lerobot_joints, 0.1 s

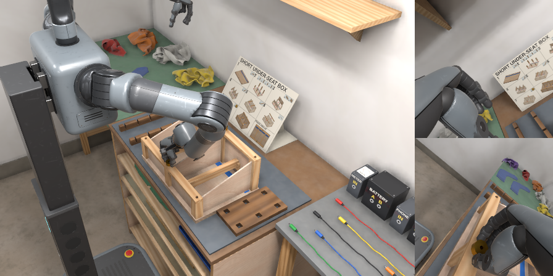R joints 72 68 -127 117 -47 6 93, 307 -104 148, 0 -1 -100, -1 100 -1, 18, tips 17 28 124, 25 65 125, 6 61 124, -14 43 56. L joints 121 89 -117 97 -83 51 -149, 600 277 510, 0 -1 -100, -100 -2 0, 54, tips 17 13 122, 24 -58 126, 6 -57 124, -12 -33 68. Torso joints 885. Base. Camera -204 -1165 1196, 42 66 -62, 84 -54 1
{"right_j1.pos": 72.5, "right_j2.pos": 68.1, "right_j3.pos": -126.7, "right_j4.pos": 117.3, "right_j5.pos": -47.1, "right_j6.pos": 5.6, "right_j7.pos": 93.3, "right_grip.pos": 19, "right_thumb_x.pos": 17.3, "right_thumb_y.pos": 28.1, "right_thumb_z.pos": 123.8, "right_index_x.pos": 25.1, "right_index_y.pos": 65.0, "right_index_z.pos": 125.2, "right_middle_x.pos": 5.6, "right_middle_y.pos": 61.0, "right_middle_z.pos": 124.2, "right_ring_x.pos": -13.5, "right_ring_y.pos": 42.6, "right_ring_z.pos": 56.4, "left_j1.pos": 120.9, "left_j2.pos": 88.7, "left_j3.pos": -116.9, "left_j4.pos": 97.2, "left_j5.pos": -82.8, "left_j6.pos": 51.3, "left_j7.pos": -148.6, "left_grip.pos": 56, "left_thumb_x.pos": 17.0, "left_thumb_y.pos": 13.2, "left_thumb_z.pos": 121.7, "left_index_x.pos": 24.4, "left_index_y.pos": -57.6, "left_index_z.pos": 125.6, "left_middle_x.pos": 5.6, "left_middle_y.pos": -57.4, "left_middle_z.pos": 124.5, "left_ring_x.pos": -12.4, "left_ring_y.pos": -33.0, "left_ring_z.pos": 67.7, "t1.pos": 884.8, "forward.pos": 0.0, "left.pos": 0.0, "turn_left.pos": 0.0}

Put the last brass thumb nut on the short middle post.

{"right_j1.pos": 74.0, "right_j2.pos": 68.5, "right_j3.pos": -132.8, "right_j4.pos": 121.9, "right_j5.pos": -43.5, "right_j6.pos": -9.8, "right_j7.pos": 100.4, "right_grip.pos": 3, "right_thumb_x.pos": 20.8, "right_thumb_y.pos": 47.1, "right_thumb_z.pos": 118.4, "right_index_x.pos": 24.1, "right_index_y.pos": 50.9, "right_index_z.pos": 120.4, "right_middle_x.pos": 5.6, "right_middle_y.pos": 55.4, "right_middle_z.pos": 121.8, "right_ring_x.pos": -13.4, "right_ring_y.pos": 42.5, "right_ring_z.pos": 56.5, "left_j1.pos": 121.0, "left_j2.pos": 88.7, "left_j3.pos": -116.9, "left_j4.pos": 97.2, "left_j5.pos": -82.8, "left_j6.pos": 51.3, "left_j7.pos": -148.5, "left_grip.pos": 56, "left_thumb_x.pos": 16.9, "left_thumb_y.pos": 12.8, "left_thumb_z.pos": 121.8, "left_index_x.pos": 24.4, "left_index_y.pos": -57.4, "left_index_z.pos": 125.6, "left_middle_x.pos": 5.6, "left_middle_y.pos": -57.6, "left_middle_z.pos": 124.4, "left_ring_x.pos": -12.6, "left_ring_y.pos": -33.6, "left_ring_z.pos": 68.1, "t1.pos": 884.7, "forward.pos": 0.0, "left.pos": 0.0, "turn_left.pos": 0.0}
